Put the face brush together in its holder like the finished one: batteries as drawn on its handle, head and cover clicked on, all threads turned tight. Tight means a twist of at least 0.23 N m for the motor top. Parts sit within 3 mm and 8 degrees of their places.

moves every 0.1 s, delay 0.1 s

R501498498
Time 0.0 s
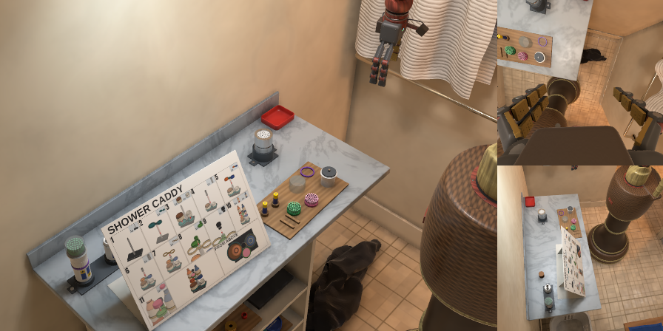C543 R602767631500600500547500588132e640630560

B501503500
B504509500
B508518500
B512528500
B515537500
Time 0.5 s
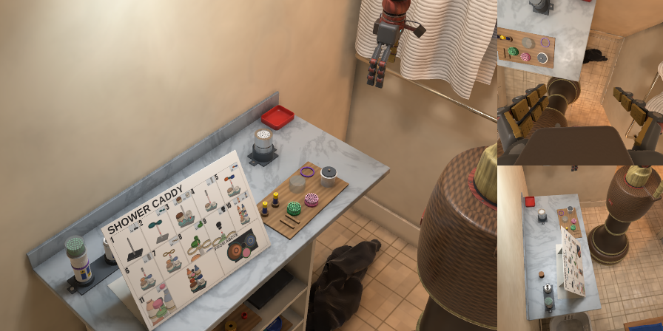C543 R597767627499600500547500588132e634629555

R498498497 B518545500
B521552501
B524557501
B526561501
B527564500
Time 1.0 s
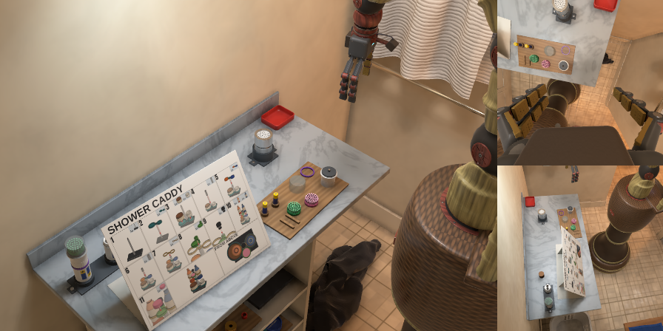C543 R573767607500600500547500588132e611630537

B527565500
B527565500
B527563501
B525560501
B523556501
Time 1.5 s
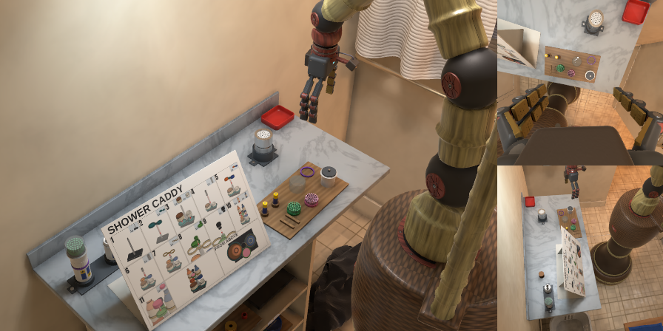C543 R545767583500600500547500588132e583630514

B521550500
B518543500
B515535500
B511527500
B507517500
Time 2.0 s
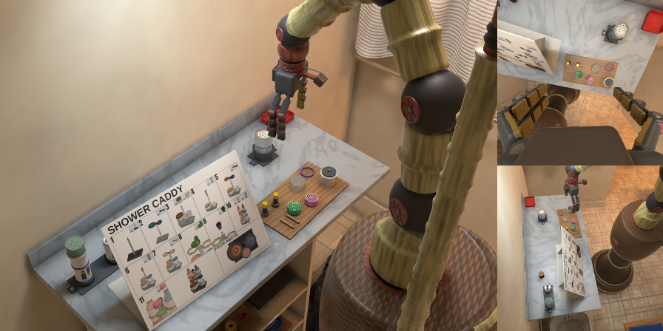C543 R527767568500600501547499589132e566630499

B503508500
hold
hold
hold
R499499498
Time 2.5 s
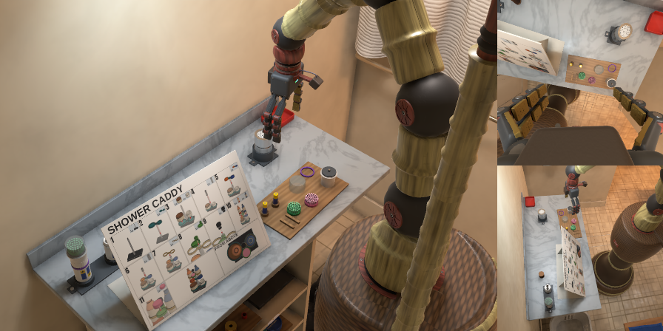C543 R526767568500600500547500588132e564630497

hold
hold
hold
hold
R505507505500503500460
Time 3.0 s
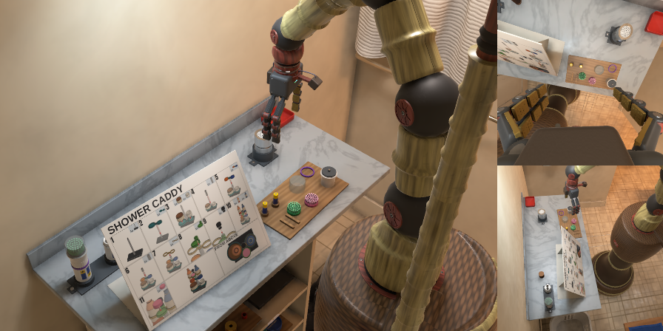C543 R526767567500600500547500589132e564630497

R508516512500507500460
R513528520500511500460
R516536527500513500500
R518542529501514500500
R519542529501515500460
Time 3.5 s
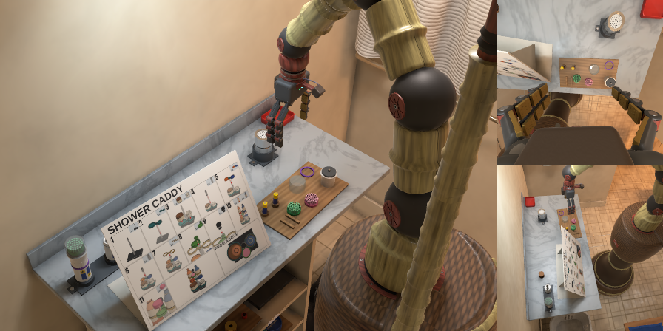C543 R532783579500600499563501578120e562639512

R518543527501515500460
R517544526501514500460
R517545526502513500460
R516546526502513500467
R516547525501513500500
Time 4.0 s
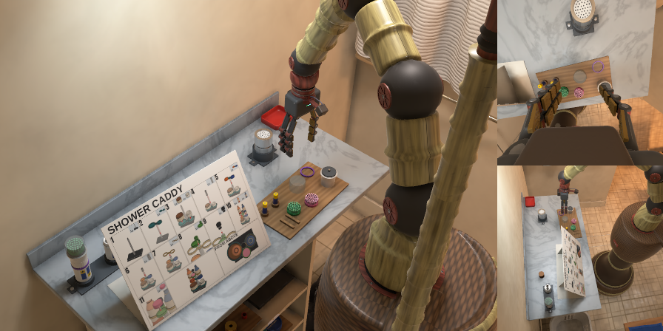C543 R540807594500600499581501559074e562657532

R516547524501513500500
R515545522502512500500
R513542520502510500500
R510533515501508500500
R507522510501506500500
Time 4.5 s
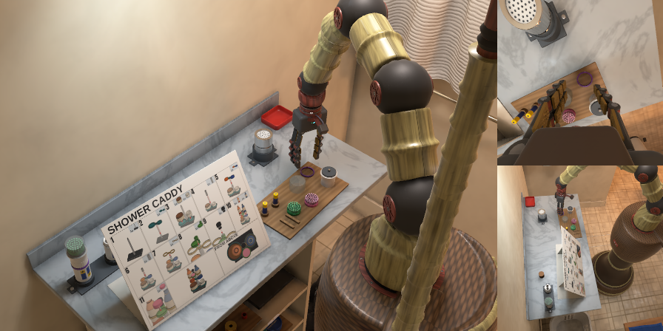C543 R547830606500600499591501542060e563677546

R504509505
hold
hold
hold
hold
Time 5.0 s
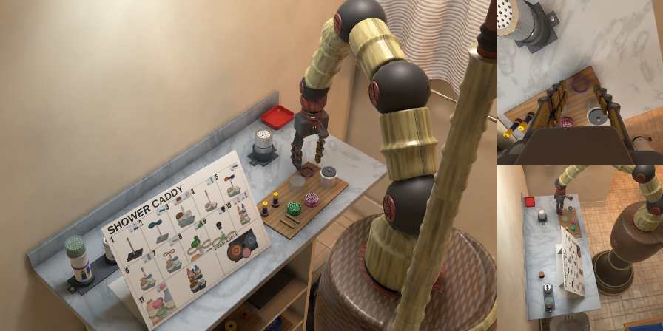C543 R548833607500600500592500540060e564679547

hold
hold
R501497498
hold
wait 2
R500498499
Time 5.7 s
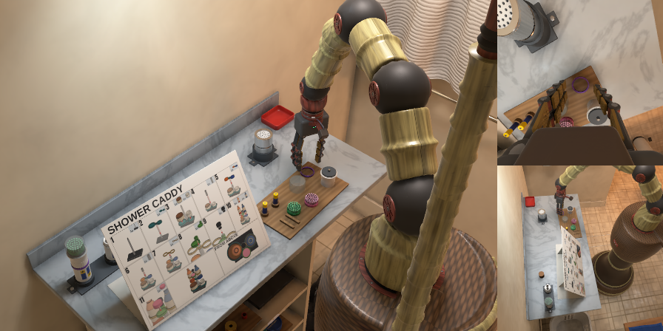C543 R548833607500600500592500540060e564679547

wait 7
R501497498
hold
R500498498
hold
R500500498500501500500
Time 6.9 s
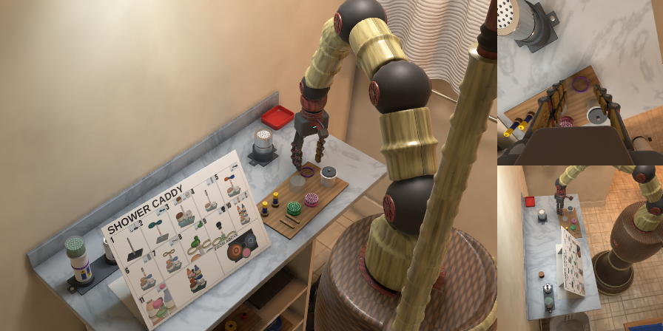C543 R548833607500600500592500540060e564679547

R502509498500506499500
R503518497500511499500
R502520497500508500500
R501514499501503500500
R500506498
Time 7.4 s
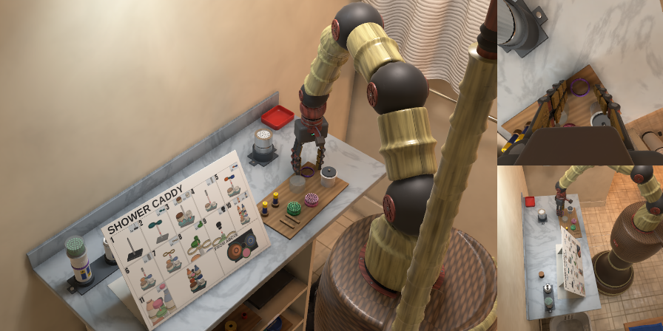C543 R549840607500600500596500530060e563684549

R500500498
hold
R501498499500500500483
hold
hold
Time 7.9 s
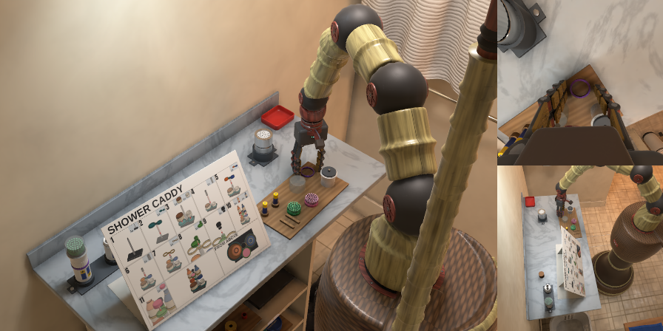C543 R549841607501600500596499529060e563685550

hold
hold
hold
hold
hold
R500487499
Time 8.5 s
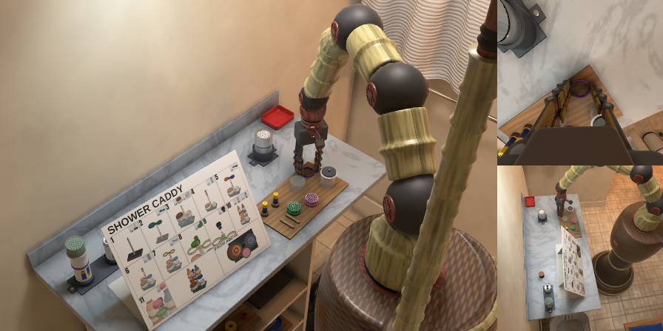C543 R549841607500600500596500529044e563685550

R498475498
R488465494500497500500
R476465487499494500500
R463469483499492500500
R454476480498490499500
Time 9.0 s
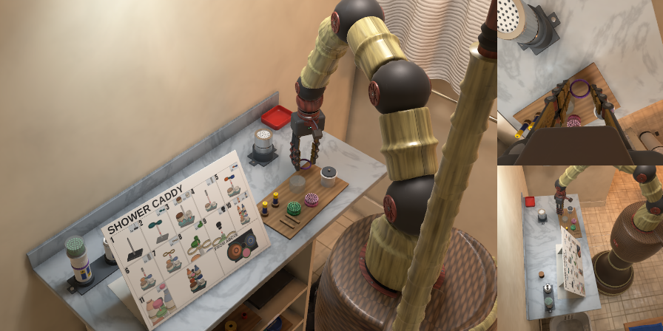C543 R542828604500600500594500535044e558673543

R450481478498488499500
R449481478498488499500
R450482477498489500500
R450483476497489500500
R450484475497488499500
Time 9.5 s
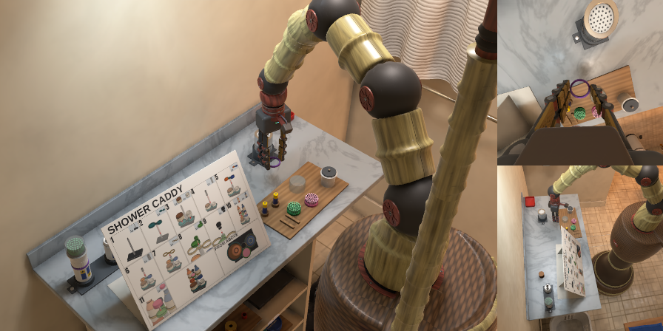C543 R515819592503600497585499553044e544668534

R449486475498488499500
R449488474498488499500
R450490474497488499500
R450491474497488499500
R450493472498488499500
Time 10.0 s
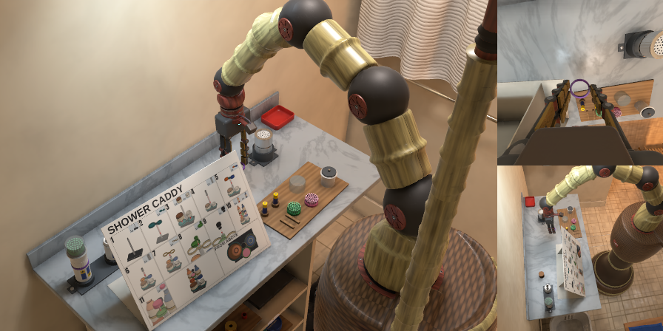C543 R488813579507600494571499571044e528669525

R450493472499488499500
R450494471499488499500
R450496471499489500500
R450498470499489500500
R451500470500488501500
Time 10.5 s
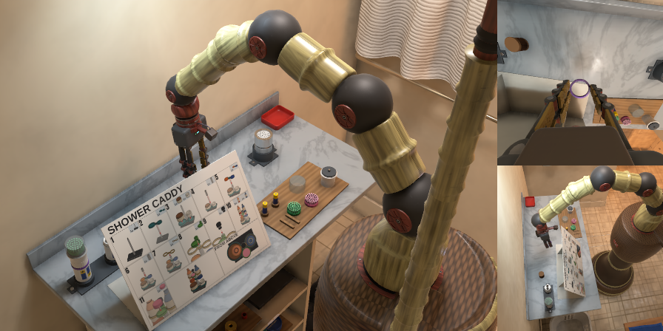C543 R462811564511599494554499584044e513674515

R452501469500488501500
R453502468500488502500
R454502467500488502500
R456504465501488503500
R457505463501488504500
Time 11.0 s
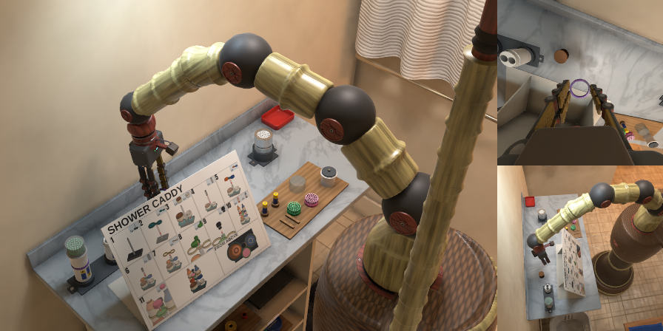C543 R436812547511599497534499594044e500681505

R458505462501488505500
R460505461500488505500
R462506461500488505500
R466506463500489505500
R475505472500491504500
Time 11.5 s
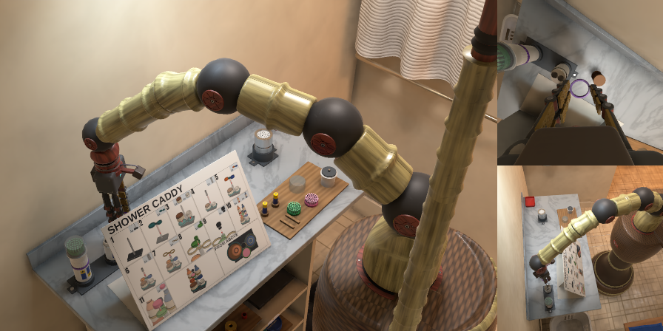C543 R414816526504600500513500599044e491687492

R484502481500494503500
R493500491500497503500
hold
R502498501
hold
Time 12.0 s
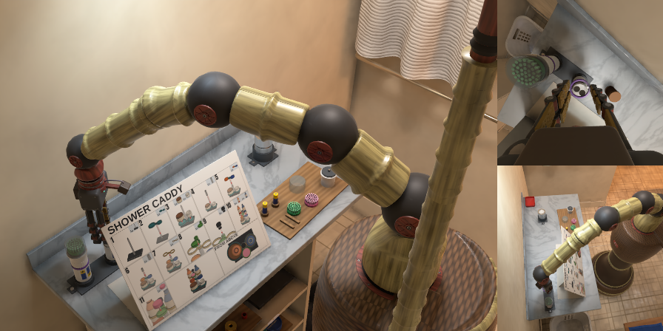C543 R408818519500600500505500600044e490688489

hold
hold
hold
hold
hold
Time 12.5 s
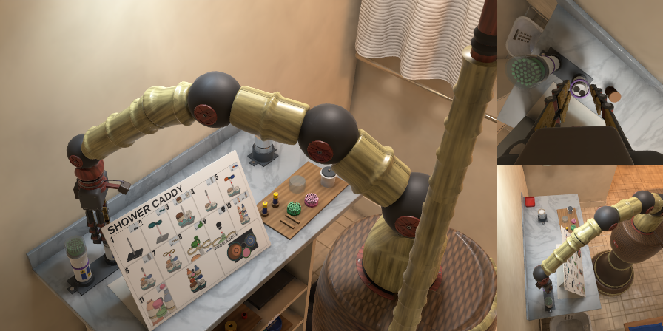C543 R407818519500600500505500600044e490689489

R505498499500500497500
R507498498500500494500
R507498498500500494500
R505498499500500496500
R503501500499500495500
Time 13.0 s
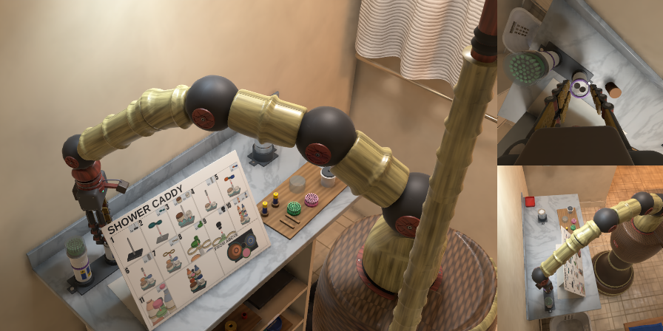C543 R409818518508600500505499600044e488691489

R501504500499500492500
R500506500499500492500
R500504500500500495500
R502502501500500498500
R503500500
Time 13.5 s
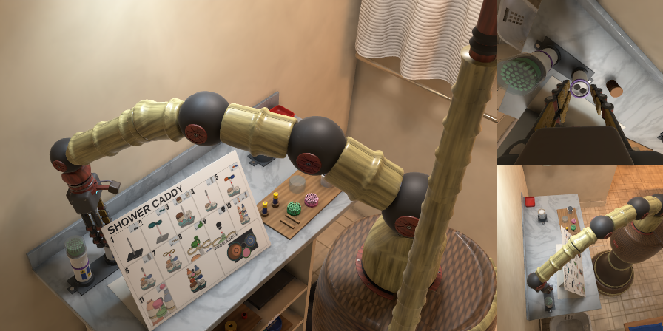C543 R409821518518598499505500600044e485700489

R504499500500500500500
R504500500
R504500500
R504500500500500501500
R504498500500500503500
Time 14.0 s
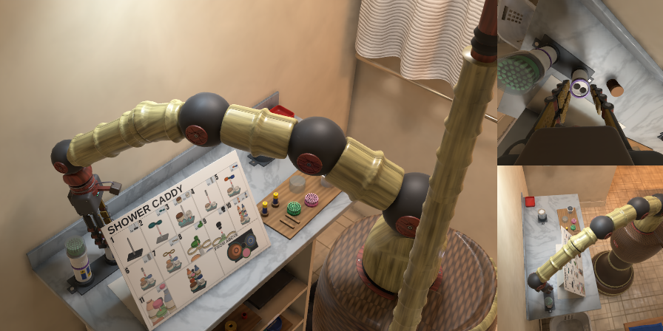C543 R410822518518598499505500600044e485700489

R503498500500500504500
R503498500500500504500
R503499500501500504500
R502500500501500505500
R502500500500500505500
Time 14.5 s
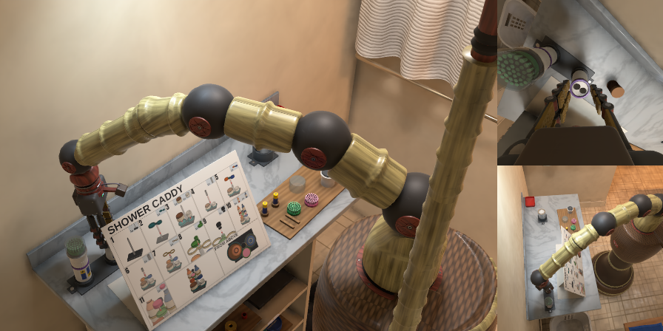C543 R410822518511599500505499600044e487695489

R502501501500500505500
R502501501500500506500
R502502500500500505500
R501501500500500504500
R502502500
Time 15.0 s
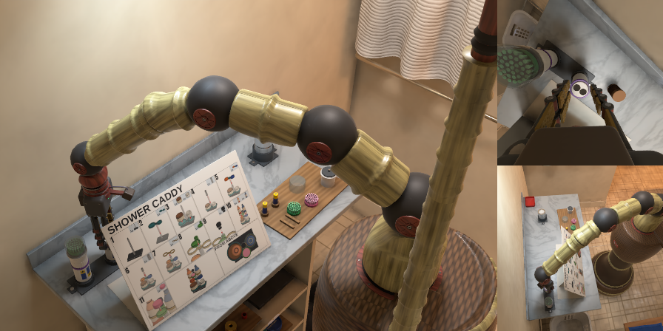C543 R411824518502600500505500600044e489691490

R501500501500500501500
hold
R502499500
R502499500
hold
R502499500500500500512
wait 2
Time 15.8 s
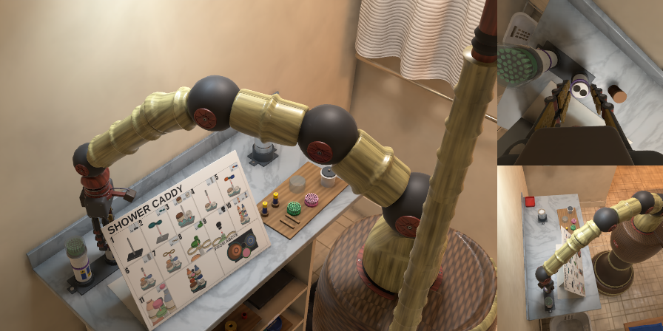C543 R410824518501600500505500600044e489691490

hold
hold
hold
hold
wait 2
R501498501
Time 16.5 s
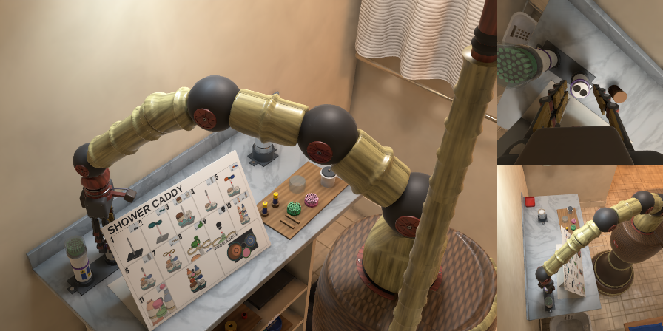C543 R411824518501600500505500600056e489691490

R502498502
hold
hold
hold
R502487500
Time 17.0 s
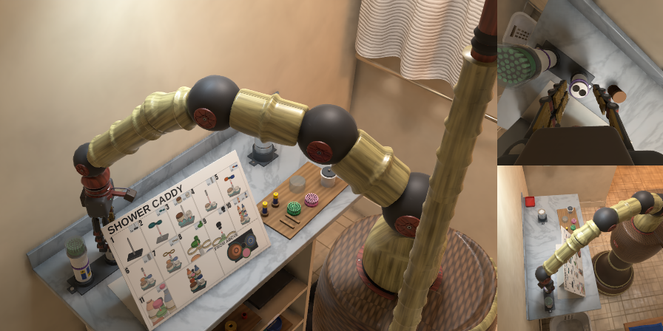C543 R411824518501600500505500600056e489691490

R503477502
R511469509500501500500
R523471516500503498474
R532477526499505497500
R540488532499507496500
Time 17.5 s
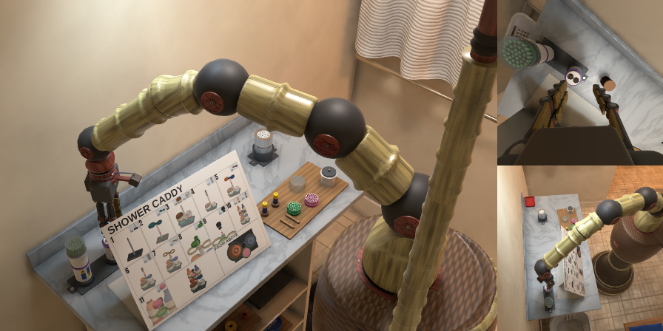C543 R418812525503600500509500600056e495680493

R544495535499507495500
R544495535500507495500
R543493535500507496500
R544494533499507496500
R545496533499507496500
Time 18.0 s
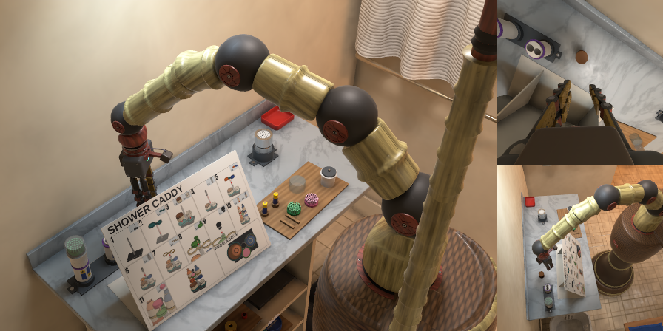C543 R440810543510599498522500598032e505674503

R545498534500508497500
R544498534500508498500
R545499533500508498500
R545500533500508498500
R545501532500508499500
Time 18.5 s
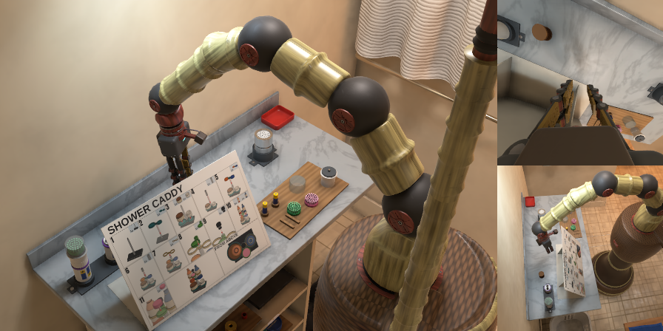C543 R463810562513599495536500593030e515671515

R545502531500509499500
R545502530500510500500
R545502529501511500500
R546503527502512501500
R549506518502515502500
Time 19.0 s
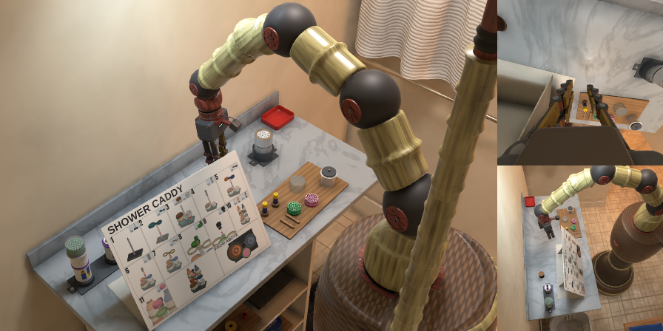C543 R487812578511599493553500585030e528670525

R550508507503516503500
R544509488504515503500
R537511469504514503500
R531511459504512503500
R527510460504510503500
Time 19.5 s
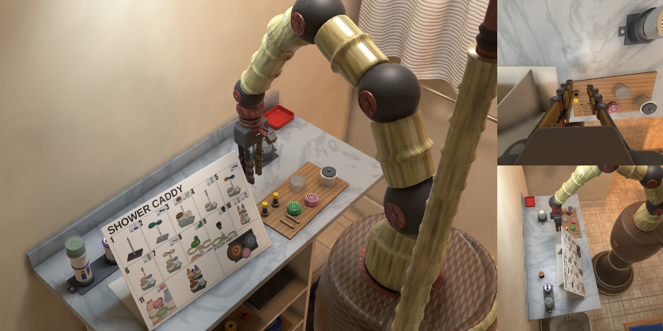C543 R509819571503600497574500568030e540663524

R521507469503507502500
R514505479502505501500
R507502489
hold
hold
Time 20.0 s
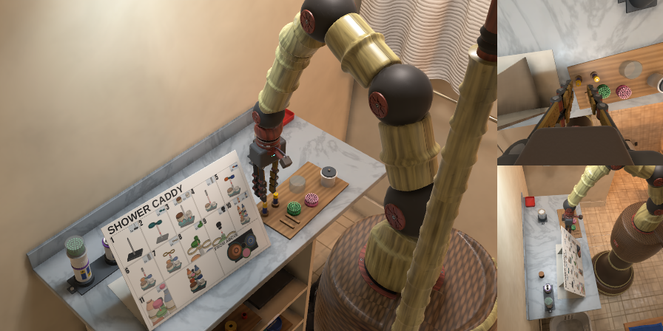C543 R515822562500600500579500562030e543660521

hold
hold
hold
R500498498
R499498497
hold
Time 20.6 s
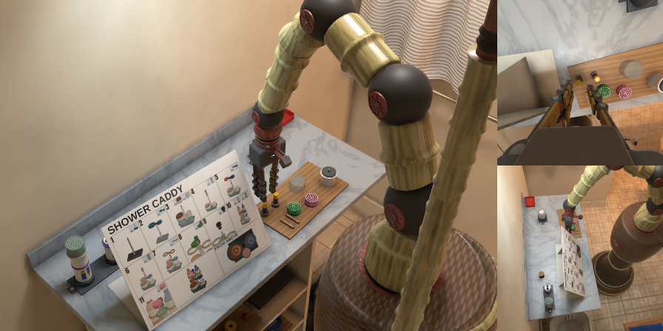C543 R515821561500600500579500562030e543660521

hold
hold
hold
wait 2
R500507499
R500515498500500501500
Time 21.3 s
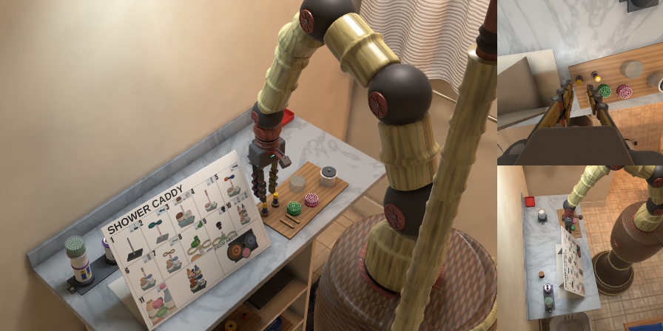C543 R515822561500600500579500562030e542661521

R500520497
R499519498
R500515499
R500509499
R501503499
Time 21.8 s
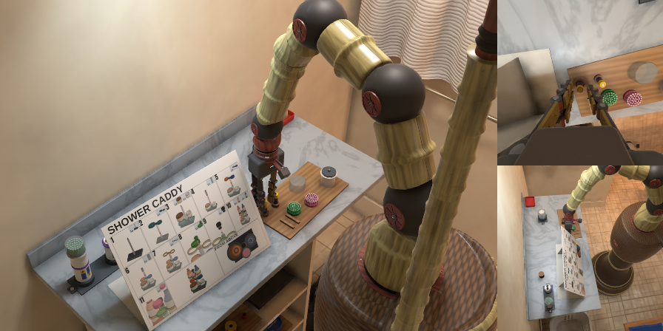C543 R515832561500600500579500562030e540668525

R501500498
hold
R500498499501500500470
hold
R500499499500500500500
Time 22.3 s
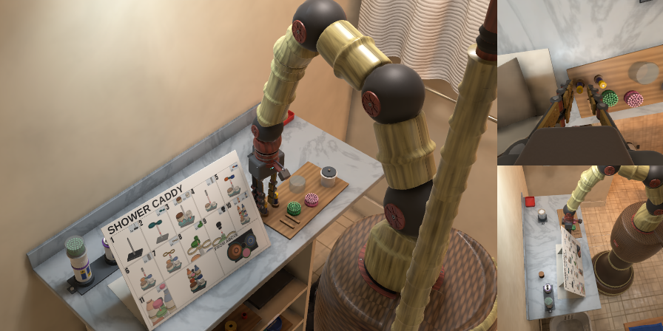C543 R515832561500600500579500562030e539668525

R501499498
hold
hold
hold
hold
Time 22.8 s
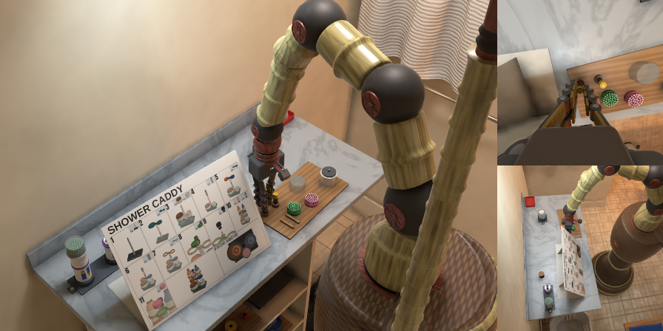C543 R515832561500600500579500562012e539668525

R500498499
hold
hold
hold
R501487499
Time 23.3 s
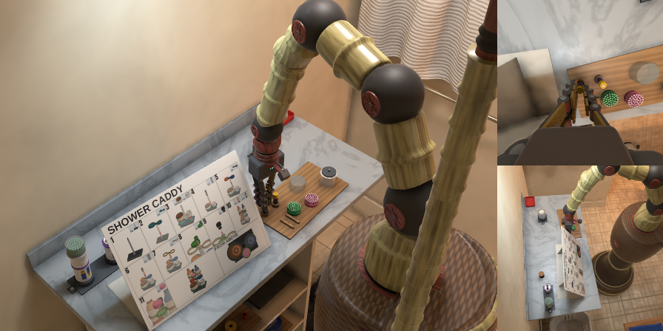C543 R515832561500600500579500562011e539668525

R500476500
R495469509498498499500
R488470520496494497500
R480477534494491494500
R473486540493488493500
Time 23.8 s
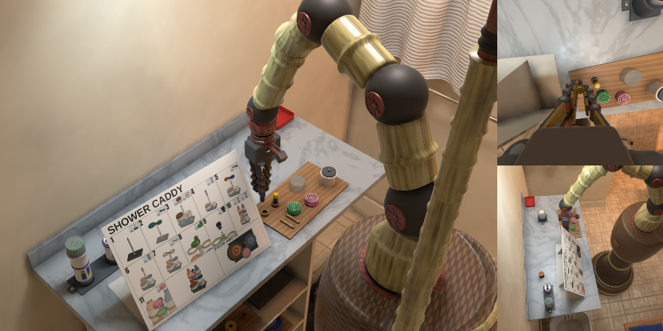C543 R510820569504600495574500567011e540664525

R464490534494485493500
R457488521496483495500
R452486500498483497500
R452484484500484499500
R453486474501486501500
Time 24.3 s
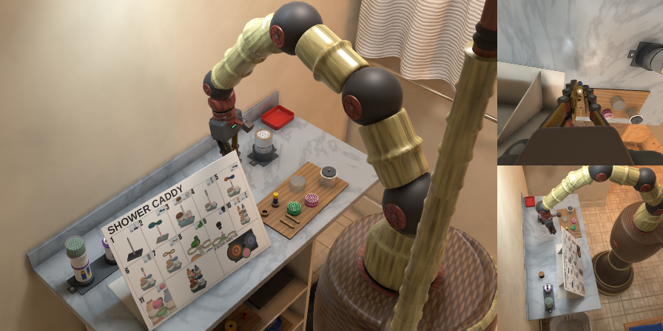C543 R487814576515598491551500586011e526672525

R454487473501487502500
R456489470501488503500
R457490469501490504500
R457490467501490504500
R457491466500490504500
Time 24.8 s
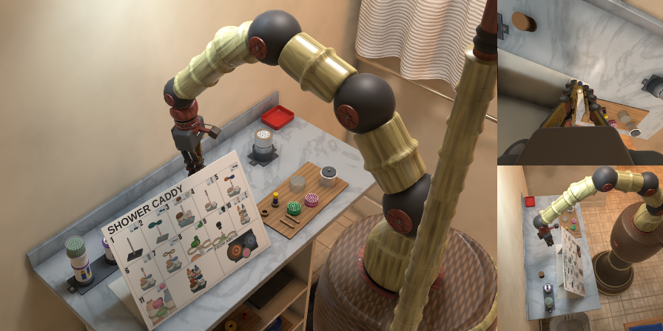C543 R463809561512599496532499595011e516670513

R457492465500491504500
R458494465501492504500
R458495466501492504500
R458497466500492503500
R458499466500492503500
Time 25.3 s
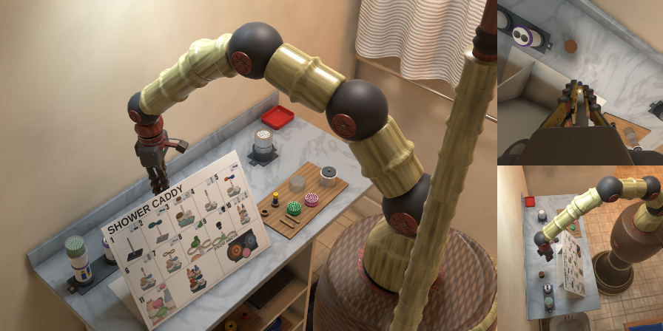C543 R441807542507600499517500599011e506671502

R458500466500492504500
R458501466500492504500
R458501467500492504500
R460502468500493503500
R463501471500493503500
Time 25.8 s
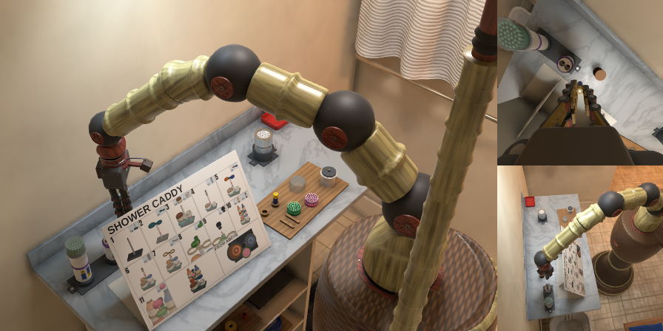C543 R420808525503600500504500600011e498676493

R472501478500495503500
R482500485499496502500
R493499493
hold
R502497501500500501500
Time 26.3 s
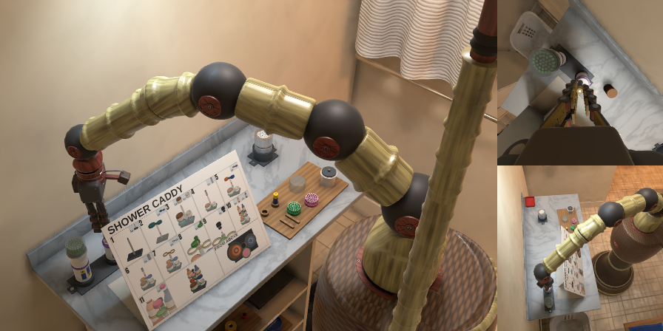C543 R408809516500600500496500600011e492682488

hold
hold
hold
hold
R502498501
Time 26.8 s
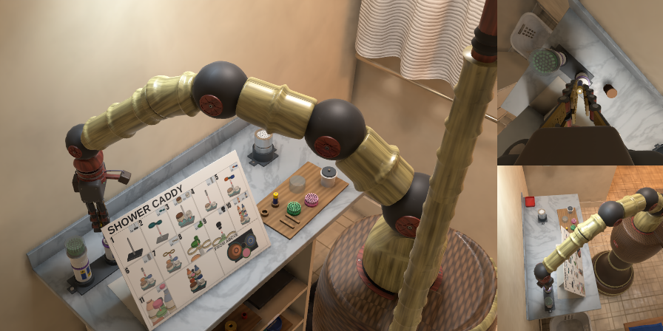C543 R408809516500600500496500600011e493682488

R503498502
hold
R502498501
hold
hold
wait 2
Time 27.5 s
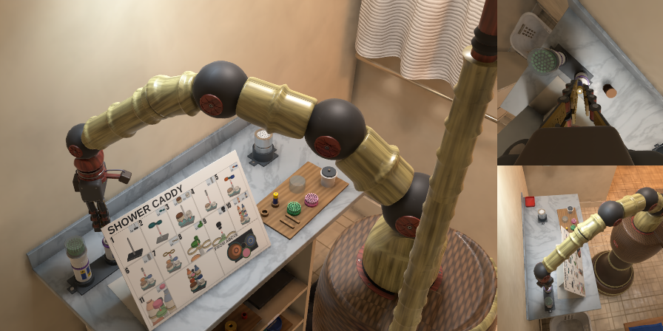C543 R409809517500600500496500600011e493682488

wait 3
R502499500
R503501499
R503504499
R502506500
R502507500
R502507500
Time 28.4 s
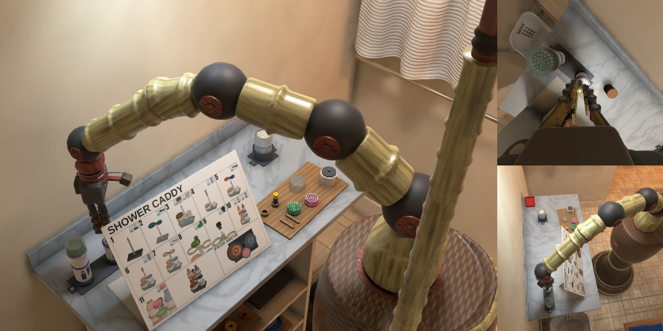C543 R409811517500600500496500600011e492683488

R502510500
R502514500
R502518500
R502516500
R502509500
